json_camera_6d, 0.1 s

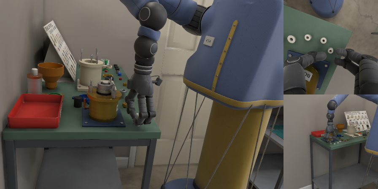R -19 91 876, -12 94 33, 47 35 -81, 23, tips 0 -24 159, 15 22 160, -15 21 160. Camera 400, 13 -94 -33
{"arm": {"position": [-0.019, 0.091, 0.876], "rotation": [0.871, -0.057, 0.487, 0.474, 0.350, -0.808], "gripper": 0.023, "thumb": [0.000, -0.024, 0.159], "index": [0.015, 0.022, 0.160], "middle": [-0.015, 0.021, 0.160]}}

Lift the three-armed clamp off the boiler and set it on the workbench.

{"arm": {"position": [-0.018, 0.078, 0.872], "rotation": [0.872, -0.059, 0.487, 0.474, 0.352, -0.807], "gripper": 0.021, "thumb": [0.000, -0.023, 0.159], "index": [0.015, 0.021, 0.160], "middle": [-0.015, 0.021, 0.161]}}
